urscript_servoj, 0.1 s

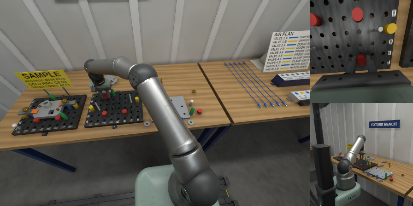R joints -21 59 32 59 -29 69 50, 589 395 60, 0 0 -100, 0 100 0, 29. Torso joints 510. Base. Camera 8 141 666, 62 -7 -78, -12 -99 0
servoj([-0.3662, 1.0212, 0.5530, 1.0361, -0.4982, 1.2053, 0.8692])
rq_move(188)
set_torso([0.510])
set_base([0.000, 0.000, 0.0000])

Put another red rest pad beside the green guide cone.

servoj([-0.3643, 1.0243, 0.5515, 1.0406, -0.4987, 1.1956, 0.8685])
rq_move(211)
set_base([0.000, 0.000, 0.0001])
